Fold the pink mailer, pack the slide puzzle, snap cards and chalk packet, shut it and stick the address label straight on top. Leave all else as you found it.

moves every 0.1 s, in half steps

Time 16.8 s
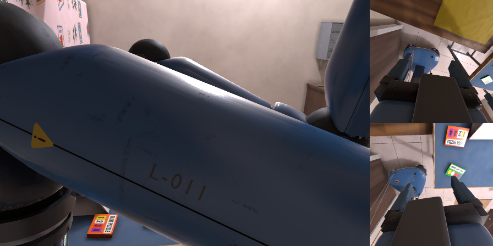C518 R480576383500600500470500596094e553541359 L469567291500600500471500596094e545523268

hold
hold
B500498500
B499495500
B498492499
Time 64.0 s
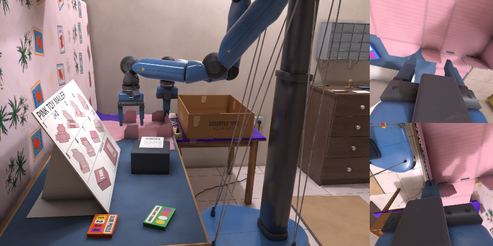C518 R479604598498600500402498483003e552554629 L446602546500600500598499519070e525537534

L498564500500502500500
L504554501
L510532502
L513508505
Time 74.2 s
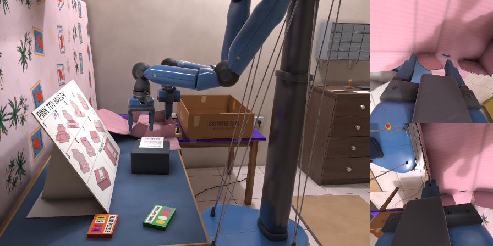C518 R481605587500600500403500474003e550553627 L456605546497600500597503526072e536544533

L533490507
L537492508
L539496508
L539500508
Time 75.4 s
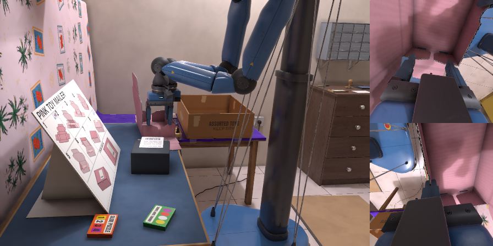C518 R482605587499600500403499474003e550553627 L474600551498600500597502525076e551550532

hold
L508526502
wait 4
L504532499
R496532501500498498515 L500536500501500496505
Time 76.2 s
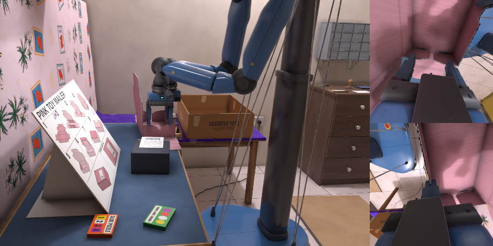C518 R482605587499600500403499474003e550553627 L474600551498600500597502525075e551550532

R496526501 L497536505
R496518501 L495536513499498496511
R498510500 L493536521
R492490498 L497540522501500494500
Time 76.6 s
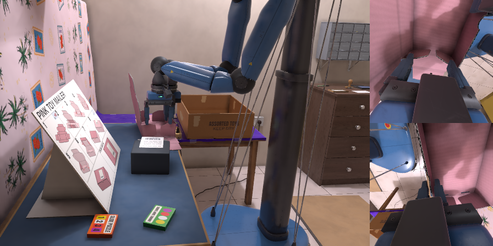C518 R482606587500600501404500474018e550554627 L472600553498600499597502525085e550550533

R494466501
R494450499 L503536503
R494460499
R491478506500504498483
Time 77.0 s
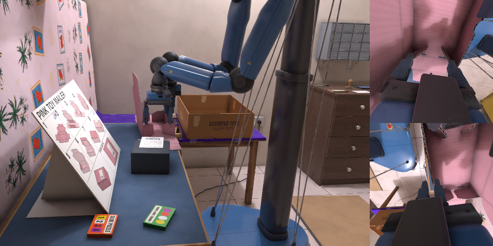C518 R482597587499600500404499473018e549553627 L472600555498600500597502525086e549549534

R476486536498524498500
R459490569498546498500
R450498583500562498500
R447506585500570498500
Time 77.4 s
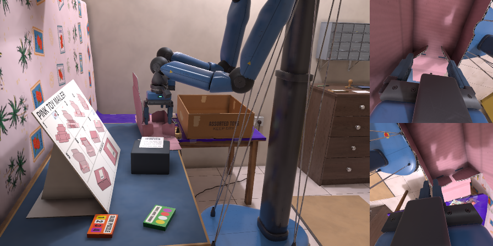C518 R475594600500600499400501504004e547553628 L472600555498600499597502525086e549549534

R446516583502572498500
R444522580502574498500
R447532579502574500500
R447540577502572500500
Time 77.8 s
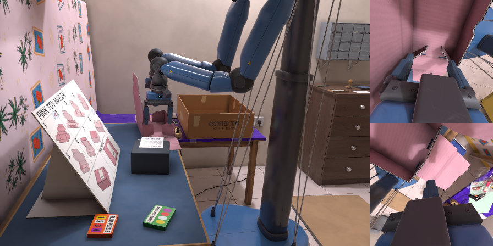C518 R464598618501600499418501557000e541552630 L472600555498600499597502525086e549549534

R447544575502572500500
R448548573502572500500
R451554567502568500500
R457556560502560500500
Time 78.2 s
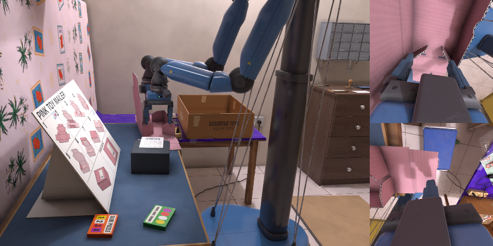C518 R454608633500600499459501591000e533550633 L472600555498600499597502525086e549549534

R472536535502536500500
R487514512
hold
hold
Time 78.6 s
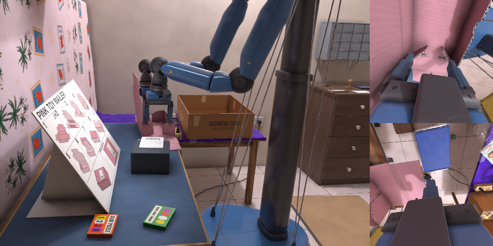C518 R451612638500600500474500597000e530549634 L472600555498600499597502525086e549549534

hold
hold
R494506499
R495508497
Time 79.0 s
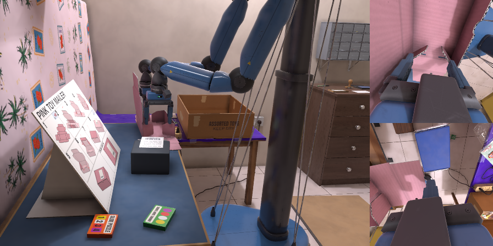C518 R451613638500600500474500596000e530549634 L472600555498600499597502525086e549549534

hold
R494504499
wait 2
R496520499
R497534495
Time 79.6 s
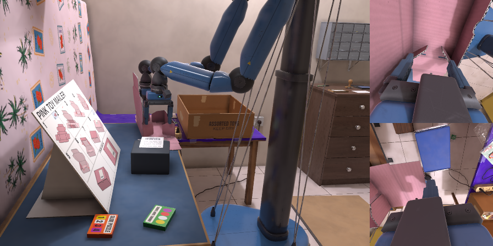C518 R451613638500600500474500596000e530549634 L472600555498600499597502525086e549549534

R498526489
R499510487
R498500491
R498496491496500499500
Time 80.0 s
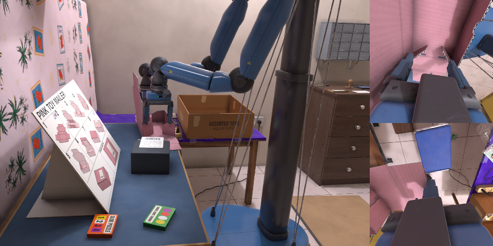C518 R451617636500600500474499597000e530549633 L472600555498600499597502525086e549549534

R500492490485500495500
R500488490471500492500
R501484488463500490500
R501480486463500490500
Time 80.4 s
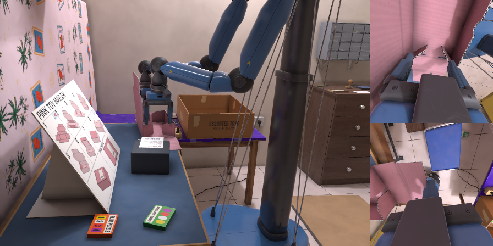C518 R451613635504598483475518595000e527548636 L472600555498600499597502525086e549549534

R501484484464498488500
R502490480464498488500
R503494476461500490500
R504492470463500490500
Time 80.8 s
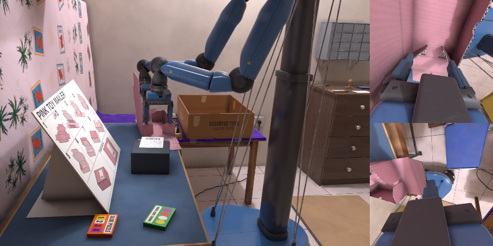C518 R452609633510590457477544587000e522546640 L472600555498600499597502525086e549549534

R506476460469498491500
R508454455475498493500
R510450445481498494500
R512460435485500495540
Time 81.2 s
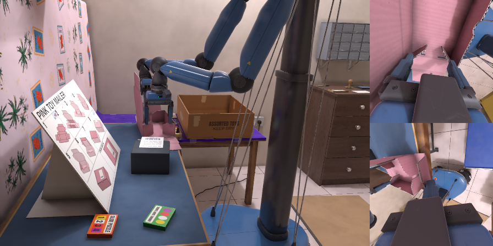C518 R455601623515579441479561577000e523546640 L472600555499600500597501525087e549549534

R513488431491500496540
R511514437497500497540
R504518460498500498540
R499510485498498498540
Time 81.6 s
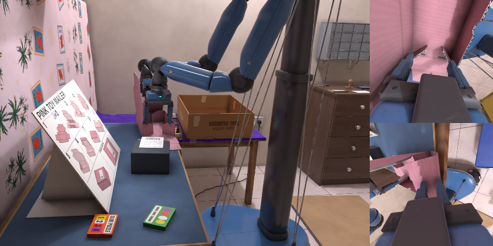C518 R458600611516577438480564574032e527548637 L472600555498600500597502525086e549549534

R496506499498500500540
R496504501500500500530
hold
hold
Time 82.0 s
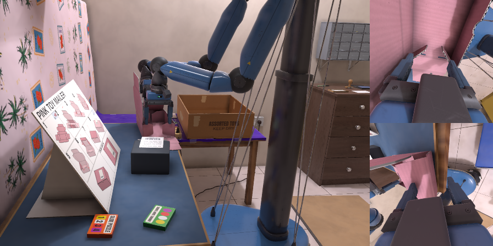C518 R458600611516577438480564574076e527548637 L472600555498600500597502525086e549549534

hold
R495504495
R499502477
R504502460500500498492
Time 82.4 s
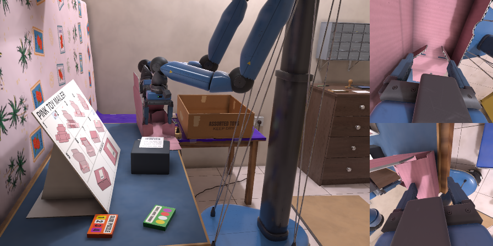C518 R459600608516577438480564574076e527548636 L472600555498600500597502525086e549549534

R506504454
R505506456500500500480
R504508464508500502500
R502510472514500503500
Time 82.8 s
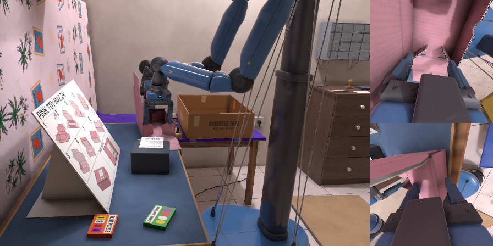C518 R461600599515579441479561577058e531549633 L472600555498600500597502525086e549549534

R499508484
R495504495502500500500
hold
hold
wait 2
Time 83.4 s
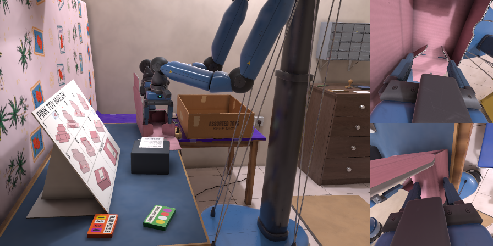C518 R462601598515581443479559578057e532550632 L472600555498600500597502525086e549549534

R496508499516500503491
R497512497531500507487
R494512499533500507500
R494514501531500507485
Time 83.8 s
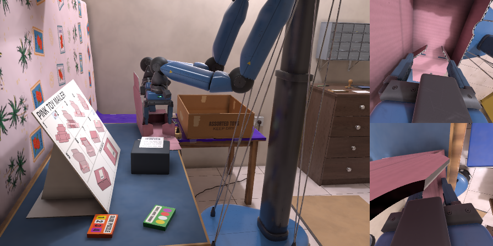C518 R462602598511590458477543587046e534550630 L472600555498600500597502525086e549549534

R494518499533500507500
R494526499535500507495
R494538499533500509500
R494550499529498508495
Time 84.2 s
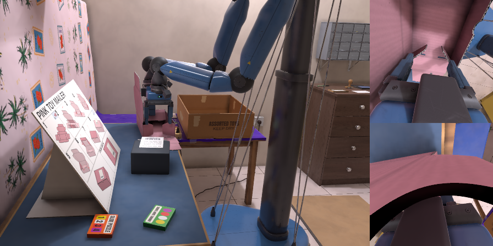C518 R461606599504598483475518595037e536551627 L472600555499600500597501525086e549549534

R495550503527500506500
R496548501524500503500
R496530499514500501500
R496514499504500501489
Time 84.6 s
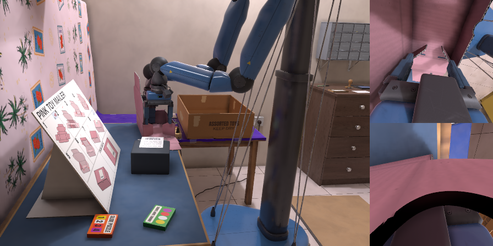C518 R461613599500600500475500597033e536551625 L472600555499600500597501525086e549549534

R495506503502500500500
R494504507504500499490
R494502511508500500490
R493500513510500502490
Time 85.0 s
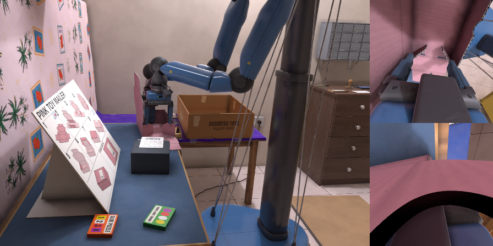C518 R461613601500600500474500597023e536551625 L472600555499600500597501525086e549549534

R494498511510500502490
R494498507510500502490
R495500503508500500492
R496502501504500499493
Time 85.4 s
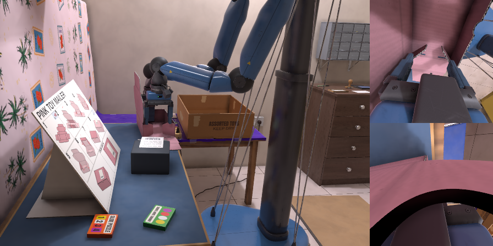C518 R460612602498600503475496597014e536551625 L472600555499600500597501525086e549549534

R496502501504500499493
R496502501504500499493
R496504501
R496512501
R496520501
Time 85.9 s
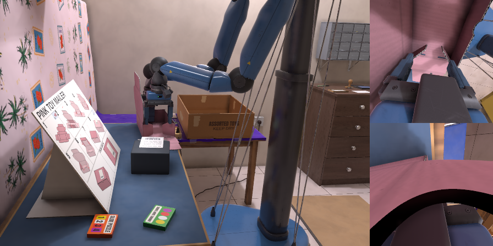C518 R460612602498600503475497597013e536551625 L472600555499600500597501525086e549549534

R496528501
R496536501
hold
R497538504
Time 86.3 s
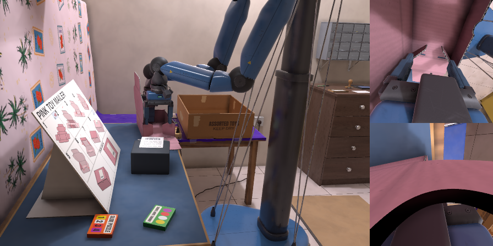C518 R460613602498600503475497597014e536550625 L472600555498600500597502525086e548549534

hold
hold
R496520501
R496508501504500499516
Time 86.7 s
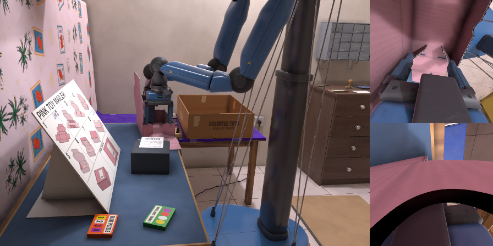C518 R460613602498600503474497597014e536551625 L472600555498600500597501525086e549549534

R496506501
hold
hold
hold
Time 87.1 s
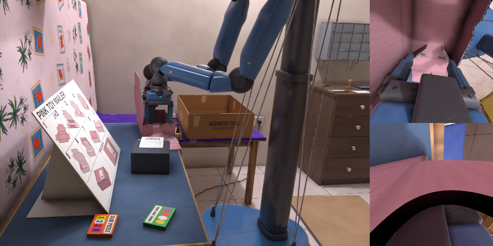C518 R460613602498600504474495597030e536551625 L472601555499600500597501525086e549549534

hold
R496496499
R497466497496500499500
R495434495491500496500
